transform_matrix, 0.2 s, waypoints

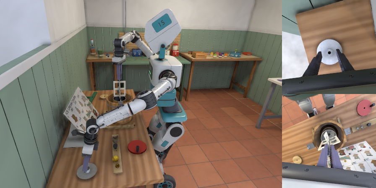R 384 31 370, 0 0 -100, 41 91 0, 9. L 546 571 60, 21 0 -98, 0 -100 0, 52. Base. Camera 323 1286 823, -8 -90 -42, -100 7 4
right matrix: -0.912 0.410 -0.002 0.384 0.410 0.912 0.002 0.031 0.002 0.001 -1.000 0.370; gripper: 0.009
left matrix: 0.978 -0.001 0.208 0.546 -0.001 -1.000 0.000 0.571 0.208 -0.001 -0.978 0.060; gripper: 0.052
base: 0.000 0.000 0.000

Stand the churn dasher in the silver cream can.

right matrix: -0.912 0.410 -0.003 0.385 0.410 0.912 0.001 0.031 0.003 0.000 -1.000 0.342; gripper: 0.000
left matrix: 0.978 -0.001 0.208 0.546 -0.001 -1.000 0.000 0.569 0.208 -0.001 -0.978 0.038
